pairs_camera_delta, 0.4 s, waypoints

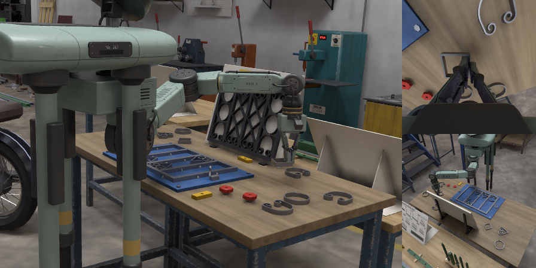R 293 80 1683, -1 98 20, 99 -1 12, 3. Base. Camera 1359, 4 -98 -22

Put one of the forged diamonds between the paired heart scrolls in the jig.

position x=-141 y=-17 z=+48 rotation rx=-1.6 ry=+6.7 rz=+1.1 grip=-3 | base forward=+0 left=+0 turn_left=+0.0
